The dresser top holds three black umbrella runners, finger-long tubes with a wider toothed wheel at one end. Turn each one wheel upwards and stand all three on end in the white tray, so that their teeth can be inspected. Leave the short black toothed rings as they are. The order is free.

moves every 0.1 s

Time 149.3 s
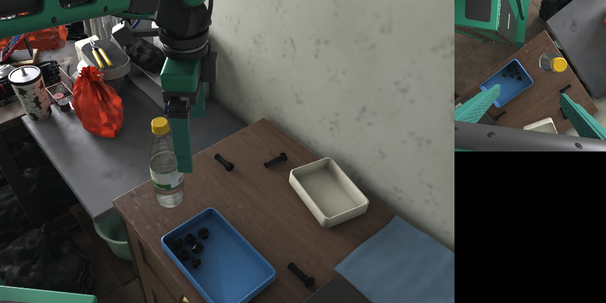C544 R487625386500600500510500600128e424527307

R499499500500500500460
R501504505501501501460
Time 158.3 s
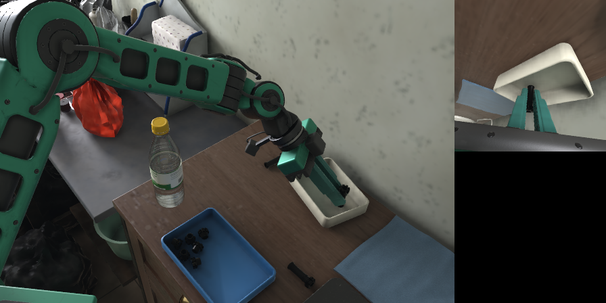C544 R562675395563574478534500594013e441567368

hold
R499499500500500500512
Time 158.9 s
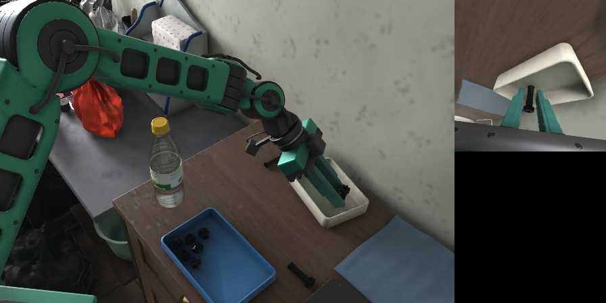C544 R562675395563575478534500594025e441567368

R494493502
R489487503
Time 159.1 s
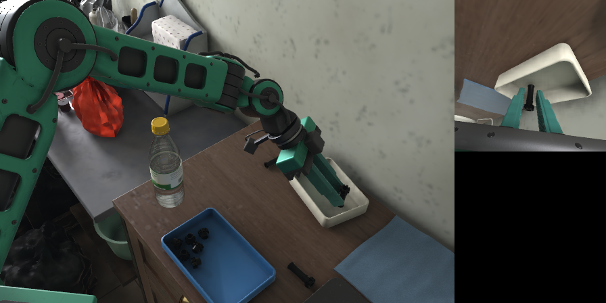C544 R561674396563575478534500594025e441566368

R485483505
R483479503
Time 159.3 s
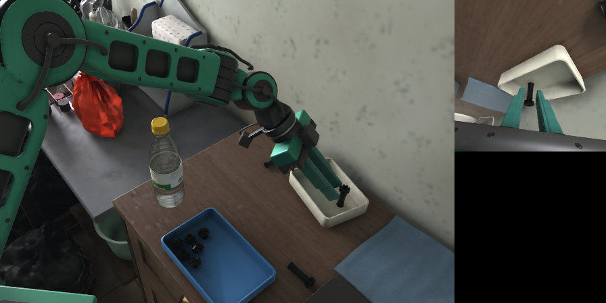C544 R558670397563575478533500594025e438564367

R482476496502501503500
R483475487505503508535
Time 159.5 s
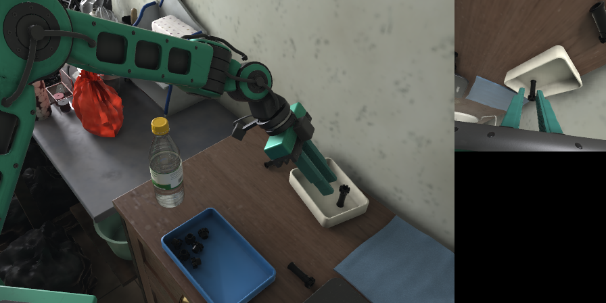C544 R555666396562576478534499594025e436560363

R487481481507505512500
R489487476509506514500
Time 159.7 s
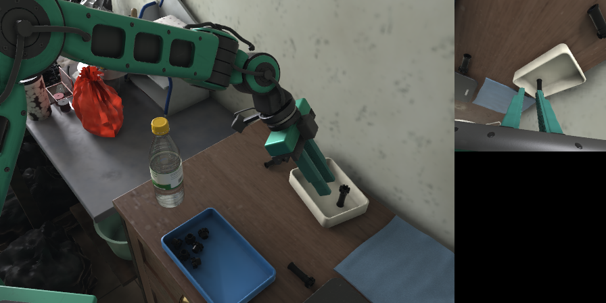C544 R551661391552583481538497592037e437554357

R490491475510506515500
R491492475510506516500
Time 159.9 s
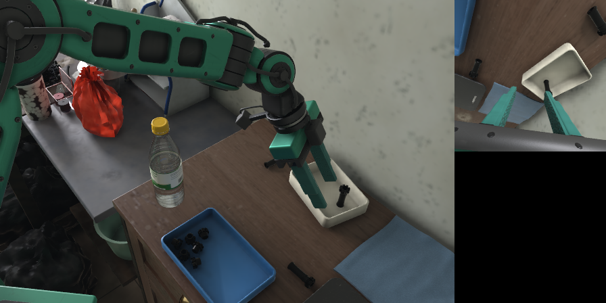C544 R550660387545588485542494591060e440548348

R492495476510506516500
R493496476511505516500
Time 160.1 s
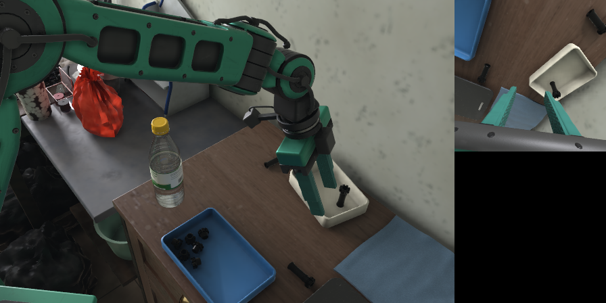C544 R548659382534593489546493588060e444545340

R493497475511505516500
R493498476511506516500
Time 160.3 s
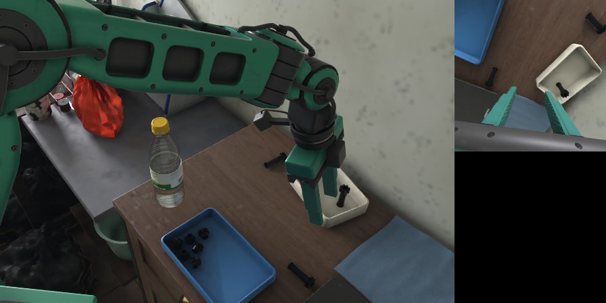C544 R546658376521598498552491585060e448542332

R493499476510506516500
R494500476510506516500
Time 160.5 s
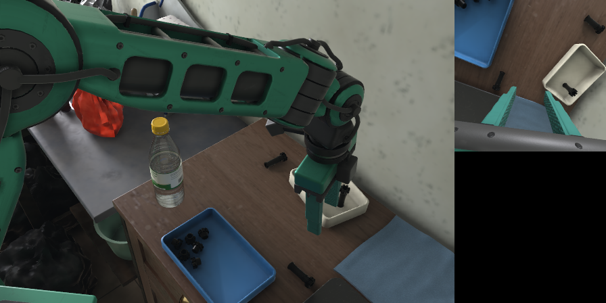C544 R546659371512599503556491583060e453541325

R493500477511506516500
R494501476511506516500
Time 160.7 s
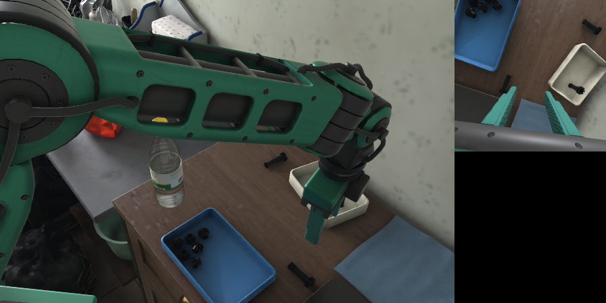C544 R544659365499599512561491578060e458541318

R494502477511505515500
R495503478511505516500
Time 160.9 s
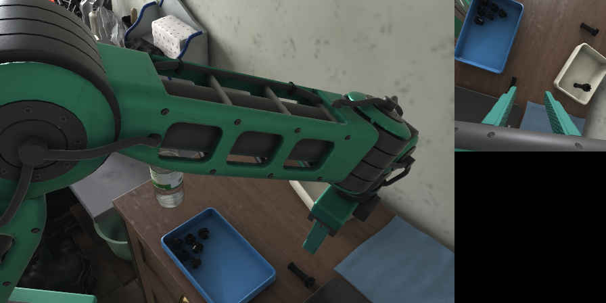C544 R543659362492598518564492576060e464542310

R494503478511506516500e549525465
R494505479511506516500
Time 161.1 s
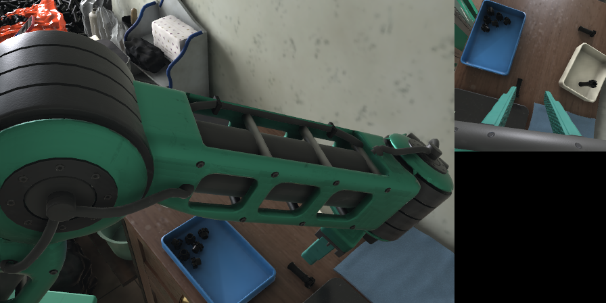C544 R542660356480594528569494572060e470545303

R493506481511506516500
R495507482510506516500
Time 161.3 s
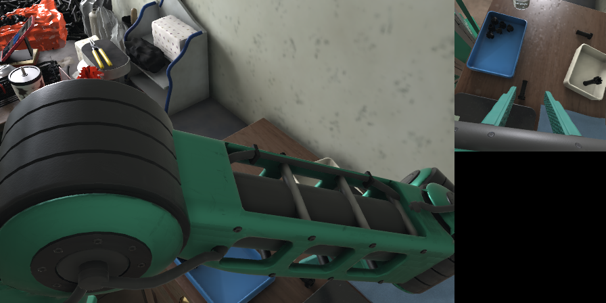C544 R541662352471589536573496568060e477548295

R495507486509505514500
R495507492507503510500
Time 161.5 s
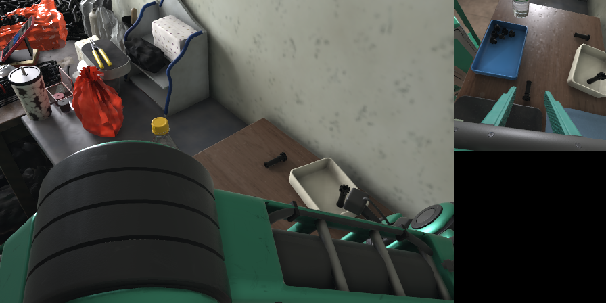C544 R540663350465583542575499566060e483553287

R496506497505502507500
R497504500503501504500
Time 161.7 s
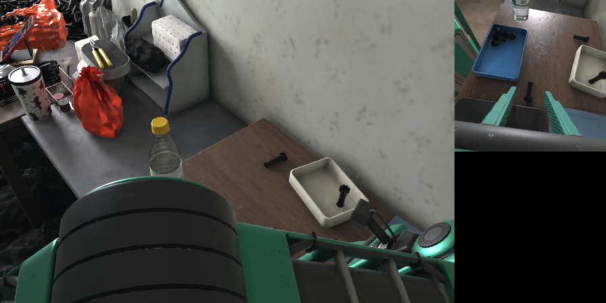C544 R539664349462581544576500565060e487556284

R498502500502501502500
hold
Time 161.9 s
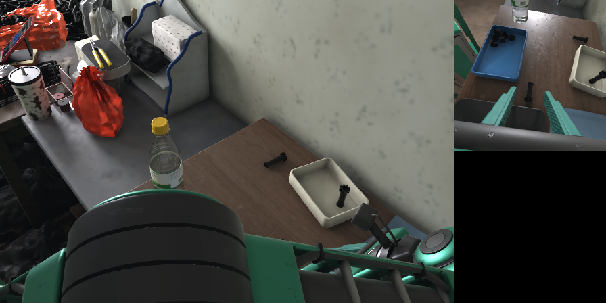C544 R539665349461580546576500565060e488557282

hold
hold
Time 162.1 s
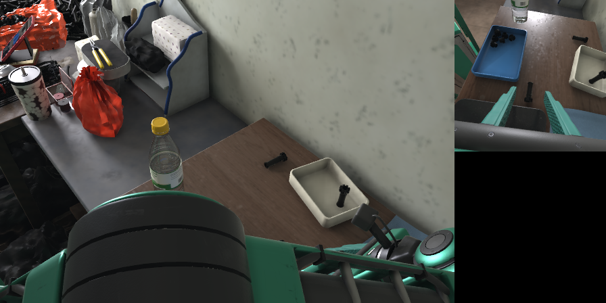C544 R539665349461580546577500564060e488557282

hold
hold
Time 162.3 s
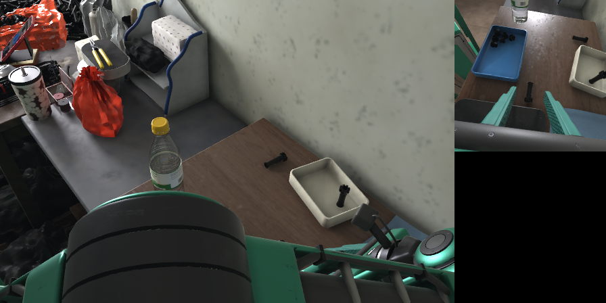C544 R539665349461580546576500564060e488557282

R498500501
hold
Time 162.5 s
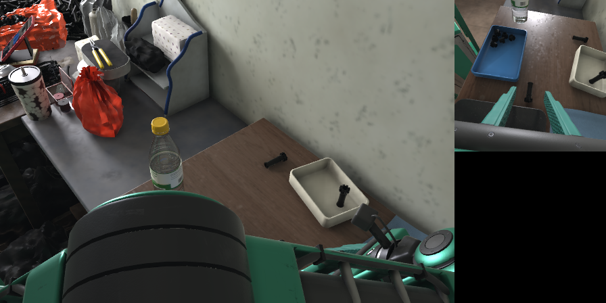C544 R539665349461580546576500564060e488557282

hold
hold
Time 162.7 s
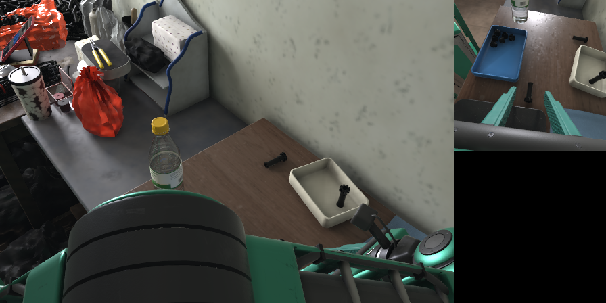C544 R539665349461580546576500564060e488557282

R495505503500500500478
R492513507
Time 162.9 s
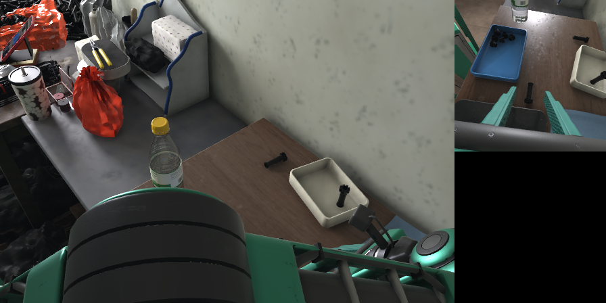C544 R538667350461580546576500565059e488557283

R490523510
R490528510499501500500
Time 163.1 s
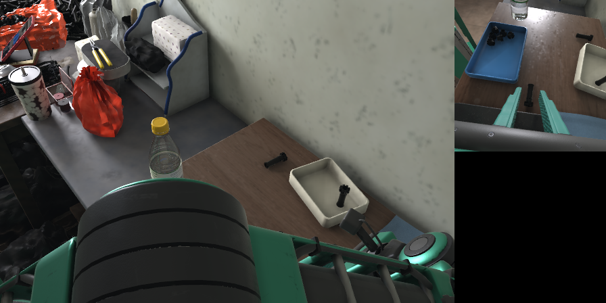C544 R537671352461580546576500564038e489558285

R491523509
R494514505
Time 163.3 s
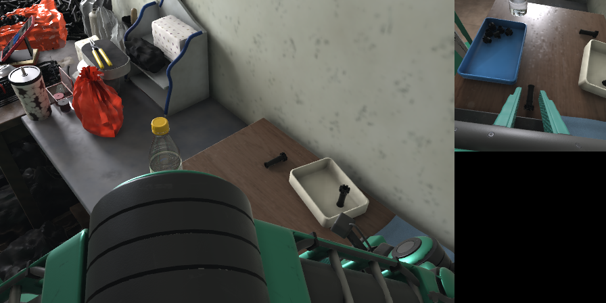C544 R535677354461580546577501564038e490559287

R497508503
R498504502
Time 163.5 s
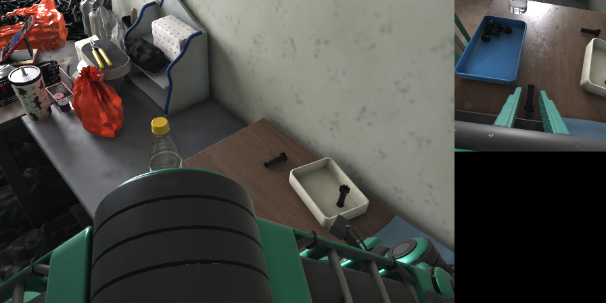C544 R534679355461580546577501564038e490560288

hold
hold
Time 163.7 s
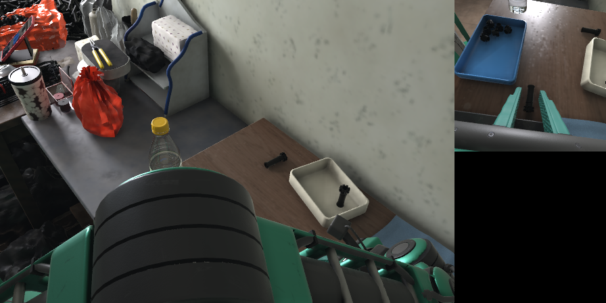C544 R534679355461580546577501564038e490560289

R499499499500500500462
hold
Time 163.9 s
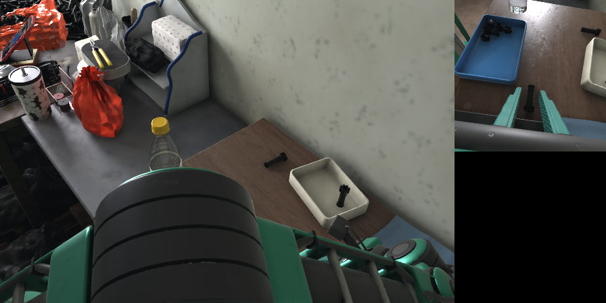C544 R534679355461580546577501564038e490560289

hold
hold
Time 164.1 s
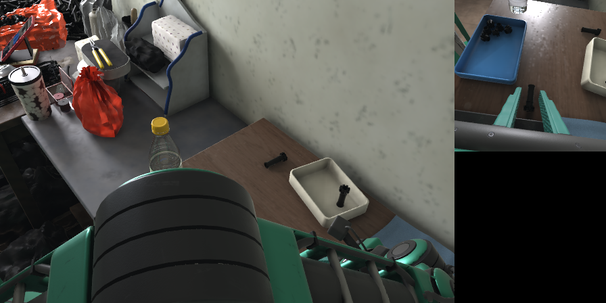C544 R534679355461580546577501564026e490560288

hold
hold
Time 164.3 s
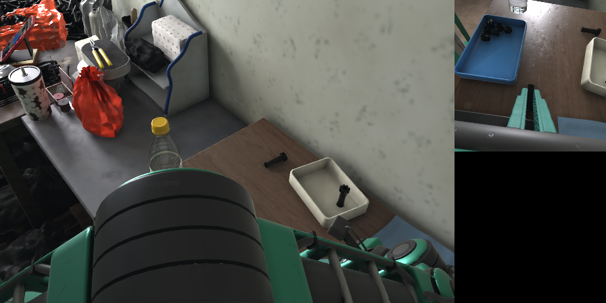C544 R534679355461580546577501564013e490560288

hold
hold
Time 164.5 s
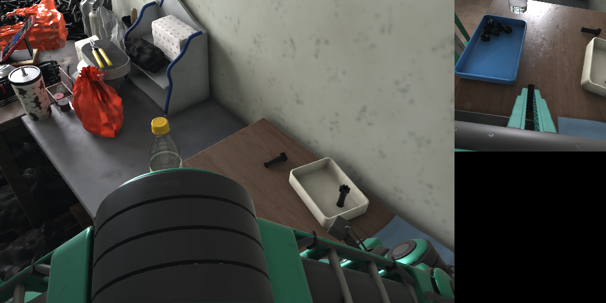C544 R534679355461580546577501564013e490560288

R500489502500500499500
R501478504500498497500
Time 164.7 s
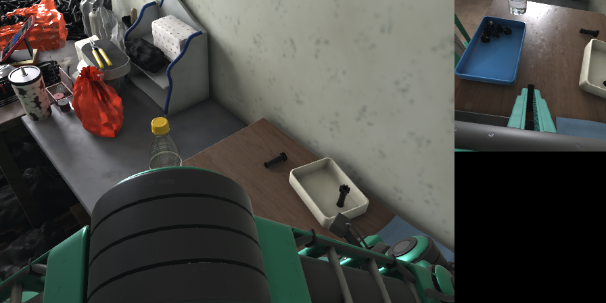C544 R535676355462580546577500564013e490559288

R503472509499495492500
R506473515497491487500
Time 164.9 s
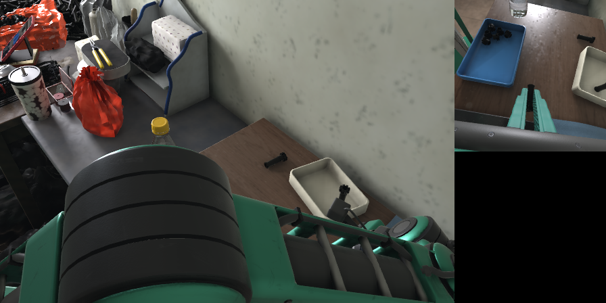C544 R536670357465583543574495568013e486556290

R506475520496489484500
R506482520496489484500
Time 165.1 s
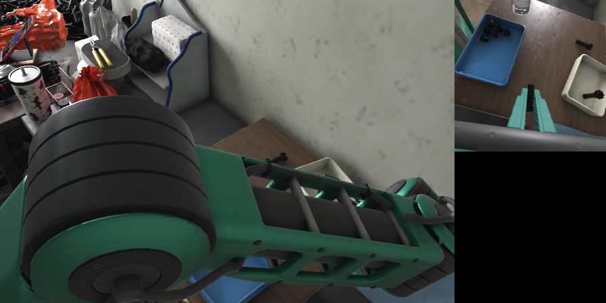C544 R538666362472588538567489574013e481551295

R506486521497489483500
R507489520497490483500
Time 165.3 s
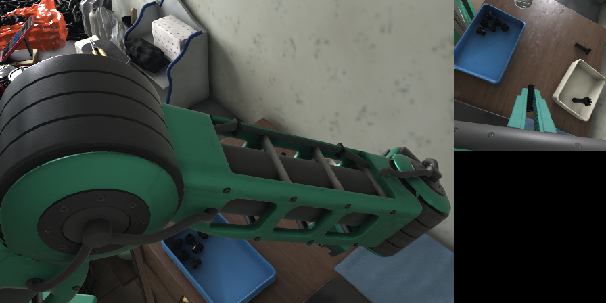C544 R539663366479592534559483579013e475548301

R506490521496490483500
R506491522496489483500
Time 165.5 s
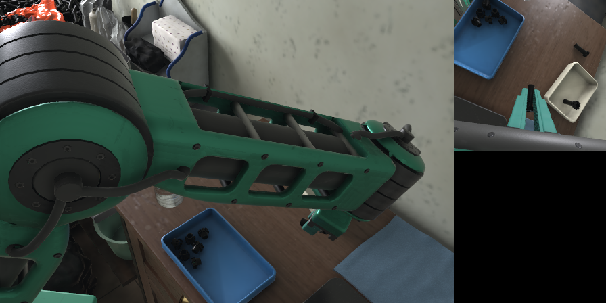C544 R541662369486594531552480583013e470545307

R506492521496489483500e486499529
R507493521497489483500
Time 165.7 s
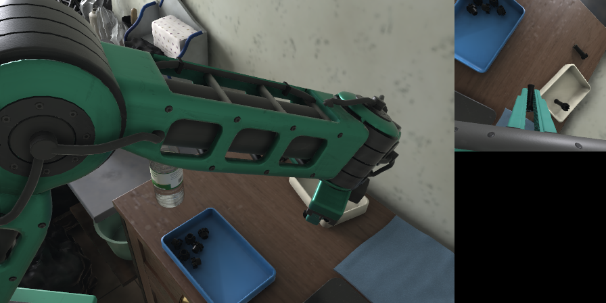C544 R542660374495596528543477588013e464543312

R506494522497490483500
R506496521496490483500
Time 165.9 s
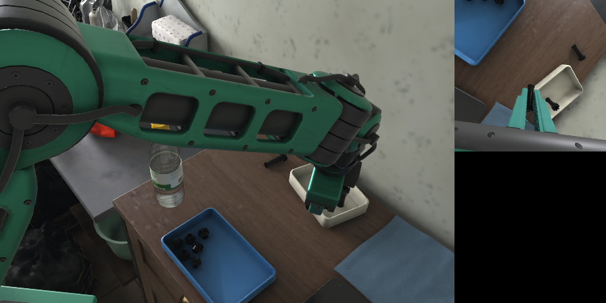C544 R544659379507597525530474592013e459541316

R506496521496489483500
R507496521496489483500
